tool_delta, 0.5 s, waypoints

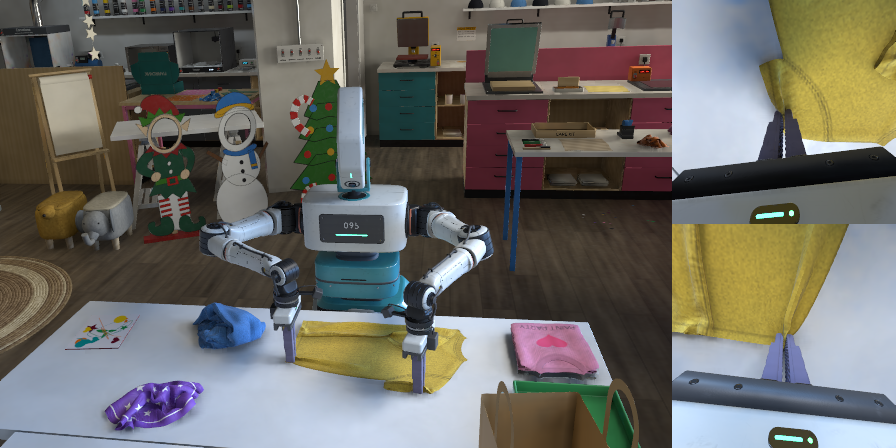R -165 950 1486, 0 100 0, -16 0 -99, 5. L 169 950 1326, 0 100 0, 38 0 92, 5. Base. Camera 1725, -1 35 94, 100 4 0

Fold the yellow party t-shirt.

R499497503500501500495 L499504504499500500501 B500500500
